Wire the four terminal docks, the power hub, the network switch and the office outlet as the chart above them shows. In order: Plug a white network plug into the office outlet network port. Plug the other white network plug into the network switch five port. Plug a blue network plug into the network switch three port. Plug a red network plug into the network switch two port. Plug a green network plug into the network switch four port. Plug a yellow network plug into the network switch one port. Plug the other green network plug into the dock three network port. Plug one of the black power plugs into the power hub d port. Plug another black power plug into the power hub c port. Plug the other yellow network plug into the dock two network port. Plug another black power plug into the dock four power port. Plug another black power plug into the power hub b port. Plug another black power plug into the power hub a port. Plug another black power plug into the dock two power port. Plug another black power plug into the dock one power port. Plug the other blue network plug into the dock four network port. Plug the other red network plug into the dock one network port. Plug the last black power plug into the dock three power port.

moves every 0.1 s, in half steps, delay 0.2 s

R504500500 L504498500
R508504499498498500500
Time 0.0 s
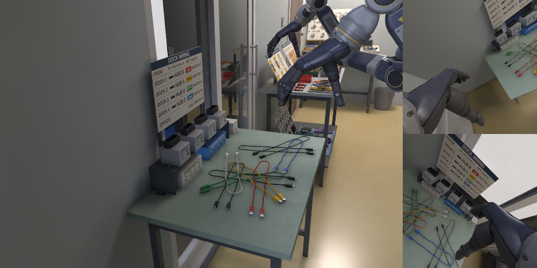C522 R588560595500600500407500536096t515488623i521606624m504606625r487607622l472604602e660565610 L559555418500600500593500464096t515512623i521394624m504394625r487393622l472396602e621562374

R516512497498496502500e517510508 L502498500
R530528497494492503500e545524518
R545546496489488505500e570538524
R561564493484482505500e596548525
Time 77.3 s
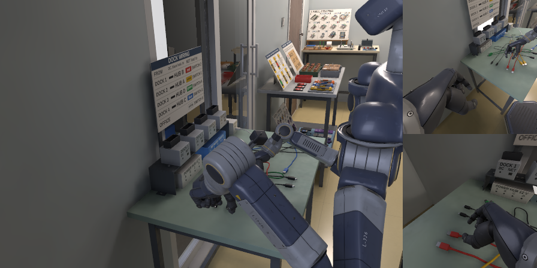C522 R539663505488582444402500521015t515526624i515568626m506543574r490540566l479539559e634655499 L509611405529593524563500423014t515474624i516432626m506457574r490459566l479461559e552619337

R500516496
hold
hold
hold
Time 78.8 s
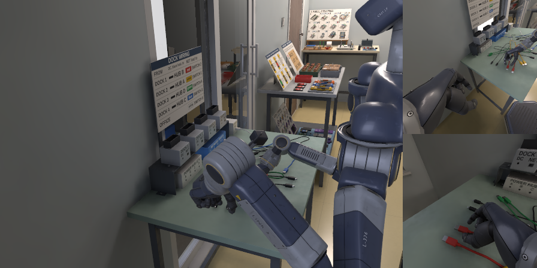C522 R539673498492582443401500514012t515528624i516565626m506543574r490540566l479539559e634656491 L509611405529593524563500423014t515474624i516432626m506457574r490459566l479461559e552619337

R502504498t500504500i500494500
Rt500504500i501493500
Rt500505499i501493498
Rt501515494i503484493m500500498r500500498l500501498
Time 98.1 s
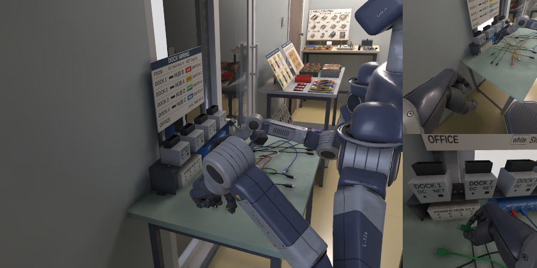C522 R508657558455582464438500578003t515534624i516559625m507544563r490542556l478541551e622639536 L509611405529593524563500423014t515474624i516432626m506457574r490459566l479461559e552619337

R548472595500550502500t502520493i503481493r500501500e504496504
R549488597500552502500t503522491i504479491e502498502
R551500597500552500500t503525490i504476489e498498502
R550514595500552500500t503527488i503473487e494500499
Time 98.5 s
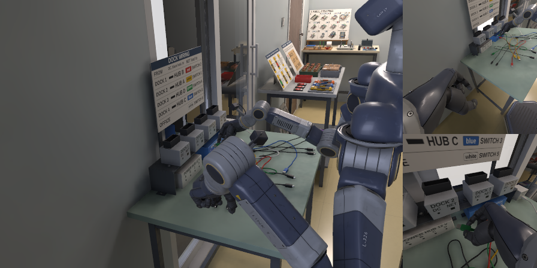C522 R518647578444581482470500595002t515535624i516559625m507545563r490543556l478541551e623638538 L509611405529593524563500423014t515474624i516432626m506457574r490459566l479461559e552619337

R546526591502550502500t505526489e490500499
R543544582502546500500t507526489e488502497
R537558576500542500500t508527489e484500497
R528566567500536500500e480498500
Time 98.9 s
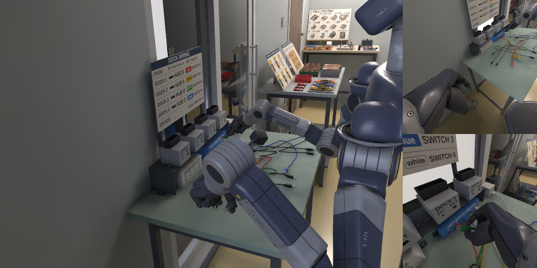C522 R528650600441580505508500600001t513535624i518559625m507545563r490543556l478541551e623638538 L509611405529593524563500423014t515474624i516432626m506457574r490459566l479461559e552619337

R517568560502530500500e476494504
R502558546502522500500t501527488i504475488e469488507
R489542537502514500500
R480526526502508500500
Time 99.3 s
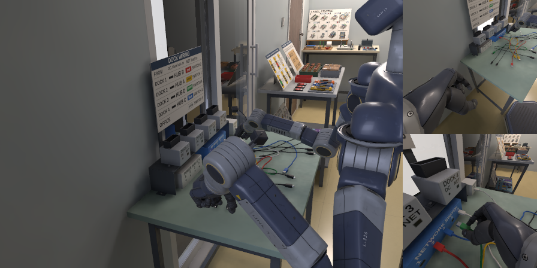C522 R534664616444580521536500593002t520535624i516558625m507545563r490543556l478541551e619638538 L509611405529593524563500423014t515474624i516432626m506457574r490459566l479461559e552619337

R478514516
R488506505t498523490i504477490
R498500500500500500500t496515495i502485495m500500499
Rt496512496i502488496
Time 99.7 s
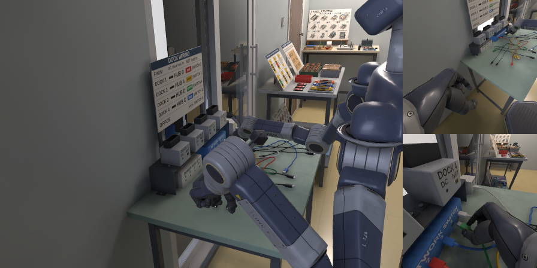C522 R531671623446580526542499591002t520535624i516558625m507545563r490543556l478541551e612634540 L509611405529593524563500423014t515474624i516432626m506457574r490459566l479461559e552619337

hold
hold
hold
hold
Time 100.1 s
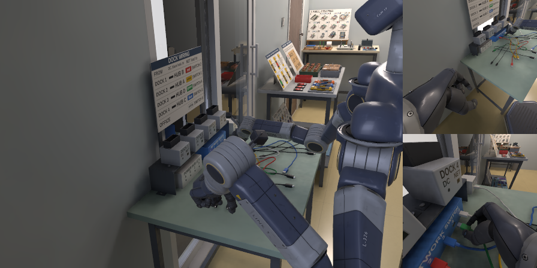C522 R530671623446580526542499591003t518535624i516559625m507545562r490543556l478541551e611633540 L509611405529593524563500423014t515474624i516432626m506457574r490459566l479461559e552619337

hold
R500500498
hold
R502500500
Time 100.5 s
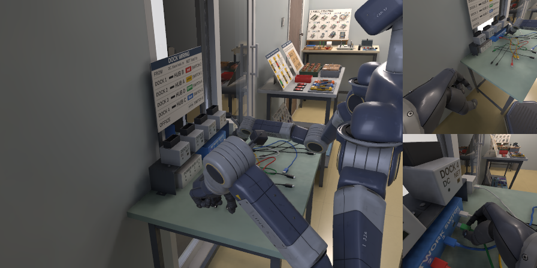C522 R530671623446580526542499591003t517535624i516559625m507545562r490543556l478541551e611633540 L509611405529593524563500423014t515474624i516432626m506457574r490459566l479461559e552619337

hold
R500498500502498500500
R498496500504494496500
R496498502507492495500
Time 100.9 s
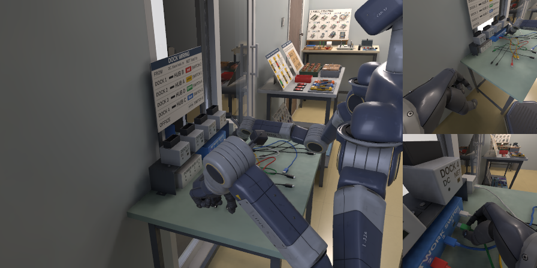C522 R530671623446580526542499591003t517535624i516559625m507545562r490543556l478541551e611633540 L509611405529593524563500423014t515474624i516432626m506457574r490459566l479461559e552619337

R494496503508492497500
R494496501506494499500
R494498501502496498500
R494498503
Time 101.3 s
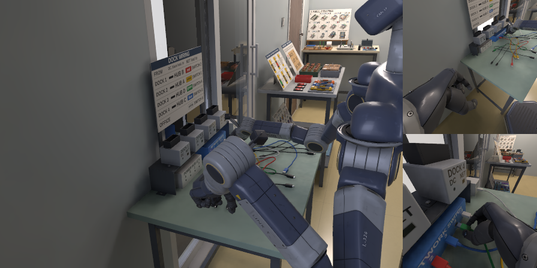C522 R528671623447580527537493593003t517535624i516559625m507545562r490543556l478541551e611633540 L509611405529593524563500423014t515474624i516432626m506457574r490459566l479461559e552619337

R494498503
hold
R498498500t499513496i502485495m500500501
Rt499516494i503483493
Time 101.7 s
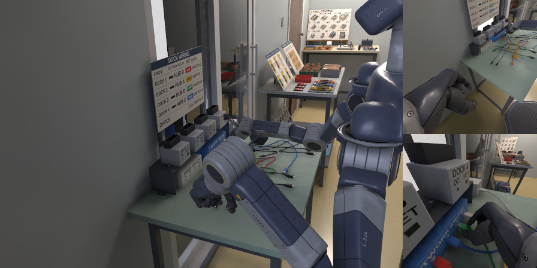C522 R527671624447581527536493593003t517534624i516559625m507545562r490543556l478541551e610632541 L509611405529593524563500423014t515474624i516432626m506457574r490459566l479461559e552619337

Rt500519493i504480492
Rt500522491i504478490
Rt501525490i504476489
Rt500527489i502473487
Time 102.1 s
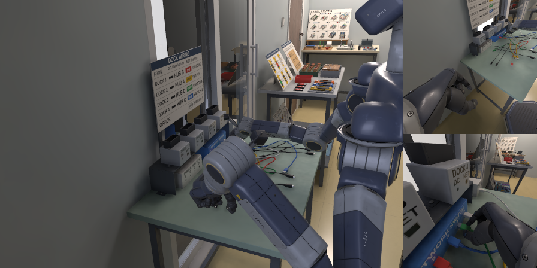C522 R527671624448581527536493593002t517534624i518559625m507545563r490543556l478541551e610632541 L509611405529593524563500423014t515474624i516432626m506457574r490459566l479461559e552619337

Rt501527489
hold
hold
R492500497t503537481i507464479
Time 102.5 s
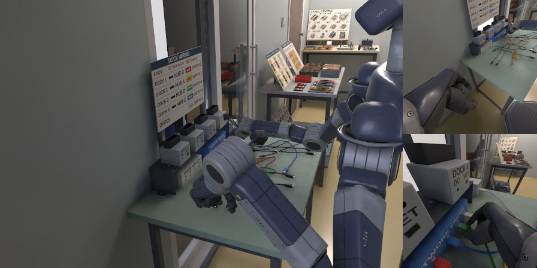C522 R527671624447581527536493593002t517535624i517559625m507545563r490543556l478541551e610632541 L509611405529593524563500423014t515474624i516432626m506457574r490459566l479461559e552619337

R486498495502502502500t503539479i507462477
R482498494t504539478i508462476
R482498496500502500500
hold
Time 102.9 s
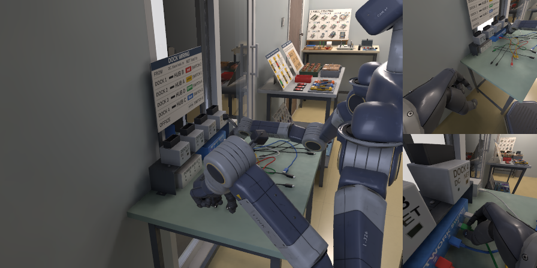C522 R526671624447580528538492592001t516536624i516559625m507545563r490543556l478541551e609632540 L509611405529593524563500423014t515474624i516432626m506457574r490459566l479461559e552619337

hold
Rt504536480
hold
hold
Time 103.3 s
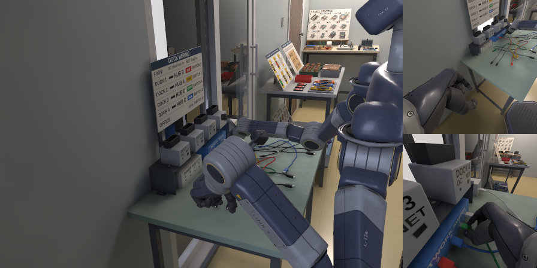C522 R526671624448581529539492592000t517537623i516560625m507545563r490543556l478541551e607631541 L509611405529593524563500422014t515474624i516432626m506457574r490459566l479461559e552619337

R488498499
R486498499
R482496498500500502500
R478498498
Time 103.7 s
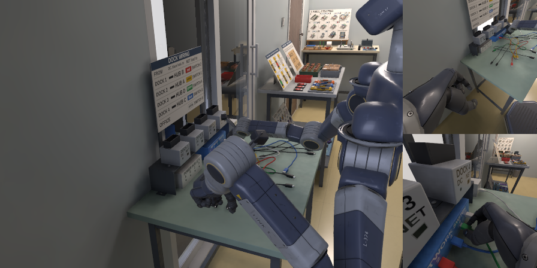C522 R526671624449581529539492592001t516537623i516560625m507545563r490543556l478541551e607631541 L509611405529593524563500423014t515474624i516432626m506457574r490459566l479461559e552619337

R472498499502500502500
R470498499502500502500
R476498498t505537479
hold
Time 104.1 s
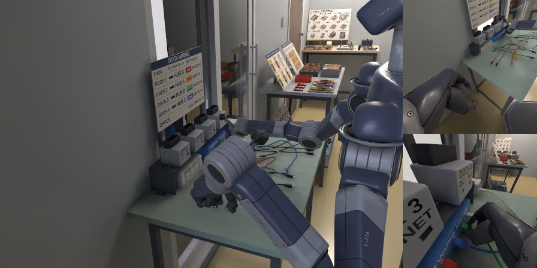C522 R524671625449581530542492591000t515538623i515561625m507545563r490543556l478541551e604629541 L510611405529593524563500422014t515474624i516432626m506457574r490459566l479461559e551619337

hold
R488500497t506533482i508461479
R496500498t506531484i508463481
R504500498t505529485i507464482
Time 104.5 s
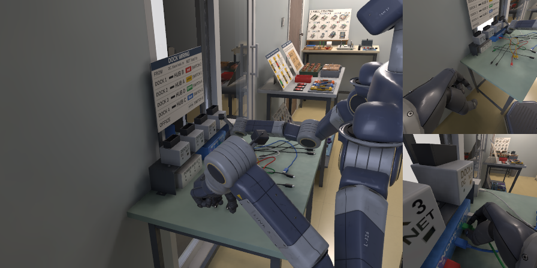C522 R524671625450581530542492590000t514539623i515562625m507545563r490543556l478541551e603629541 L510611405529593524563500423014t515474624i516432626m506457574r490459566l479461559e551619337

R508500499500498502500t504528486i507465483
R506500499i507467484
Rt503528487
R504500496
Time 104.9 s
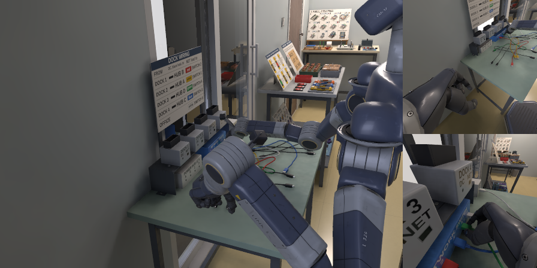C522 R524671625448580530541493591000t515538623i515561625m507545563r490543556l478541551e605630541 L509611405529593524563500423014t515474624i516432626m506457574r490459566l479461559e552619337

Rt502525489i506471487
Rt502528486i506469485
hold
Rt501521491i504476490
Rt500507498i501491498
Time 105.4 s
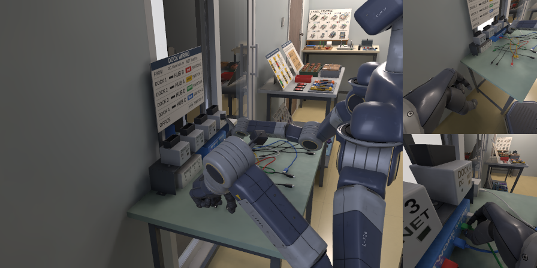C522 R524671624448580530541493591000t516538623i515561625m507545563r490543556l478541551e606631541 L509611405529593524563500423014t515474624i516432626m506457574r490459566l479461559e552619337

R502498500t499499500i497500500
R498496500t497498500i493502500
Rt499497499i499503499
Rt499497499i498504499
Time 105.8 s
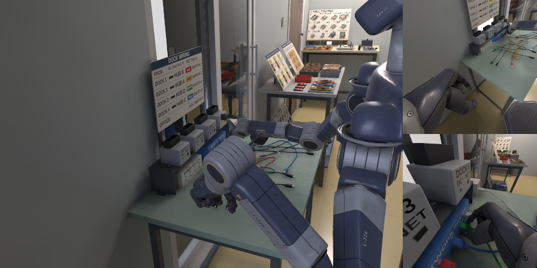C522 R525671624448580530541493591003t517536624i518562626m507545563r490543556l478541551e606631541 L509611405529593524563500423014t515474624i516432626m506457574r490459566l479461559e552619337

Rt499492500i498506499m500499505r500498503l500500503
Rt499493501i498503500m500499506r500497504l500499503
Rm500500506r500499505l501498506
Ri500499500m499501504r500499503l501499503
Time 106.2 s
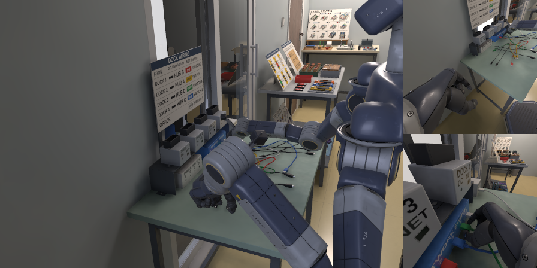C522 R525671624448580530541493591009t516531623i515567625m507544564r490542557l478541552e606631541 L509611405529593524563500423014t515474624i516432626m506457574r490459566l479461559e552619337

Rt500498501m499501503r500500502l500500503
Rt499497501r500500502l500500502
Rt500497501m500500502r500500502
R500498500m500500502r500500502
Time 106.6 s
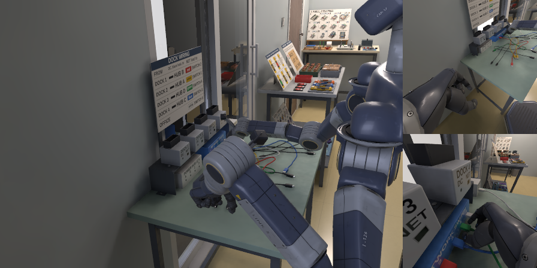C522 R525671625448580530541493591014t515527624i515568625m506545571r490540562l478540557e606631541 L509611405529593524563500423014t515474624i516432626m506457574r490459566l479461559e552619337

R500496498r500500502l501500501
R507488495t500498500m500500502r500500502
R517478489r500500502
R528466484m500499501l500499501e532512501
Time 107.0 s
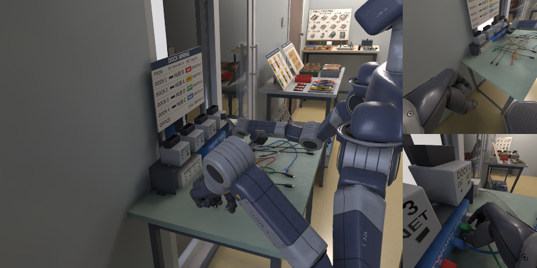C522 R525670624448580529541493591015t515526625i515568625m506544573r490540565l479540559e606631541 L509611405529593524563500423014t515474624i516432626m506457574r490459566l479461559e552619337

R536458475500498500500t500501500
R544456456500482500500
R548462434498462500500
R541474423498450500500
